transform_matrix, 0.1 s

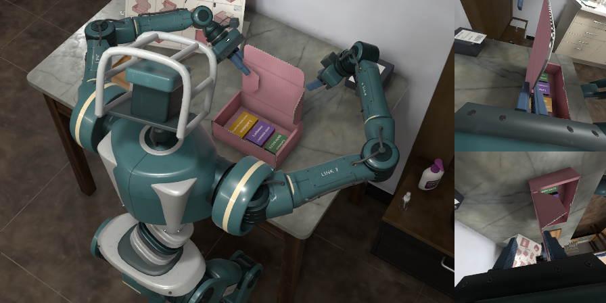R 543 -138 254, 2 58 -82, -100 5 1, 54. L 519 79 191, -4 -82 -57, -100 5 0, 6. Base. Camera -570 -594 1569, 48 33 -82, 55 -83 -1
right matrix: -0.047 -0.999 0.024 0.543 -0.816 0.052 0.576 -0.138 -0.576 0.008 -0.817 0.254; gripper: 0.054
left matrix: -0.031 -0.999 -0.041 0.519 -0.568 0.051 -0.821 0.079 0.822 -0.002 -0.569 0.191; gripper: 0.006
base: 0.000 0.000 0.000

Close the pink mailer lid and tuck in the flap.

right matrix: -0.051 -0.999 0.017 0.560 -0.900 0.053 0.433 -0.124 -0.434 0.007 -0.901 0.265
left matrix: -0.028 -0.999 -0.040 0.519 -0.575 0.049 -0.817 0.079 0.818 0.000 -0.575 0.188; gripper: 0.000
